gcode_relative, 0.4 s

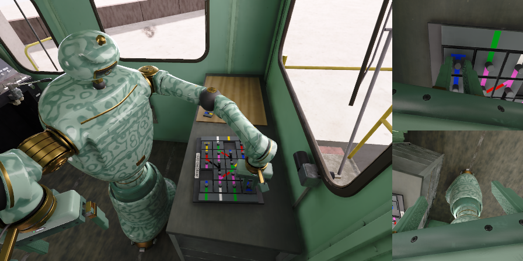R 363 -340 251, 0 1 -100, -64 -77 -1, 110. L 647 69 37, 0 -1 -100, -96 -29 1, 19. Base. Camera 667 -315 662, -38 62 -69, 88 48 -5

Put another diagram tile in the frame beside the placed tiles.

T2 G91 G1 X-0.5 Y0.9 Z5.2 A0.0 B0.0 C0.0 S30.0
